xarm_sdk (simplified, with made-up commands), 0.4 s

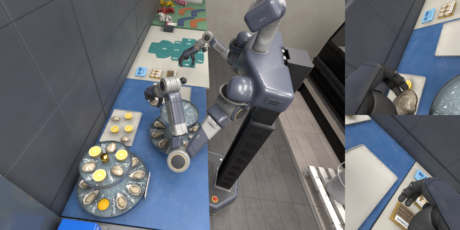R 394 -389 187, 0 0 -100, 94 34 0, 59, tips 15 10 124, 24 83 125, 6 83 125, -10 40 66, -21 39 60. L 432 131 253, 5 -3 -100, -82 56 -6, 37, tips 15 -21 124, 24 -73 125, 6 -72 125, -10 -42 56, -22 -42 51. Base. Camera 173 783 910, 17 -66 -73, -95 -31 6
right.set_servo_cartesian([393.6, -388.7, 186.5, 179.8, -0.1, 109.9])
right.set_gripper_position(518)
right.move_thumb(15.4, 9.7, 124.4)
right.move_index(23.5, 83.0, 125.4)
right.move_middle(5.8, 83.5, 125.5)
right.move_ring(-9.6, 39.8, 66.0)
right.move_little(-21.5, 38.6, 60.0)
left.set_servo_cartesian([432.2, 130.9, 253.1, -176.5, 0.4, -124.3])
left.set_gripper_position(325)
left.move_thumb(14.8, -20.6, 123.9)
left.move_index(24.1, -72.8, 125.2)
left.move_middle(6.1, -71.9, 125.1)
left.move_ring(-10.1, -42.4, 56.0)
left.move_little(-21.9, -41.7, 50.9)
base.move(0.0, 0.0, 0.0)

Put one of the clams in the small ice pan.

right.set_servo_cartesian([393.4, -388.8, 186.6, 179.7, -0.1, 109.9])
right.move_index(23.5, 82.9, 125.4)
right.move_middle(5.8, 83.7, 125.5)
right.move_ring(-9.7, 39.8, 65.9)
right.move_little(-21.3, 38.6, 60.0)
left.set_servo_cartesian([361.7, 146.2, 259.8, -178.5, -0.1, -136.9])
left.set_gripper_position(192)
left.move_thumb(15.5, -30.6, 122.0)
left.move_index(23.4, -66.7, 124.1)
left.move_middle(6.0, -67.1, 123.9)
left.move_ring(-10.3, -42.7, 55.9)
left.move_little(-21.3, -41.3, 51.1)
